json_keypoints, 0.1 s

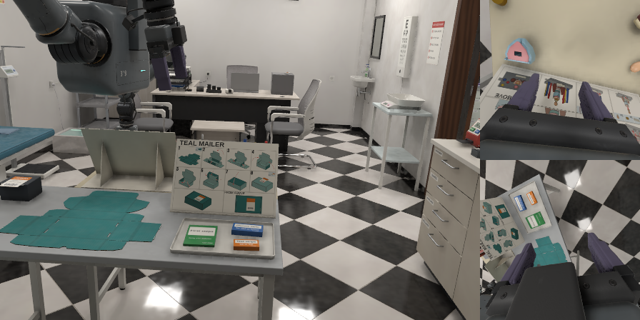R 374 -359 581, 12 19 -97, 2 -98 -19, 94. L -229 521 124, -1 5 -100, 97 25 0, 70. Base. Camera 755 -1279 681, -22 93 -28, 97 24 4
{"right": {"points": [359.4, -381.9, 697.9, 373.2, -302.9, 592.0, 375.5, -414.8, 570.2]}, "left": {"points": [-227.7, 515.6, 243.7, -185.6, 532.3, 123.9, -272.3, 510.0, 123.7]}, "base": [0.0, 0.0, 0.000]}

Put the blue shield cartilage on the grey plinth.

{"right": {"points": [359.4, -381.8, 697.9, 373.2, -302.9, 591.8, 375.4, -414.8, 570.2]}, "left": {"points": [-283.7, 515.1, 233.8, -240.5, 529.1, 114.0, -327.1, 506.0, 113.6]}, "base": [0.1, 0.0, 0.000]}
